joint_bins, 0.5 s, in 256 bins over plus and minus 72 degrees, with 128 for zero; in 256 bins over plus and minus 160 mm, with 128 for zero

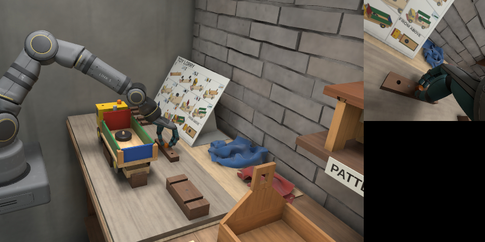R joints 146 -37 132 99 33 21 -2, 580 -53 55, -1 0 -100, 91 -41 -1, 16, tips 13 25 105, 20 54 105, 5 54 105. Torso joints 473. Camera 147 -914 576, 45 79 -41, 88 -47 6

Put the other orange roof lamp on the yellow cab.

127 127 127 128 131 128 126 0 128 132 127 128 126 127 128 127 127 128
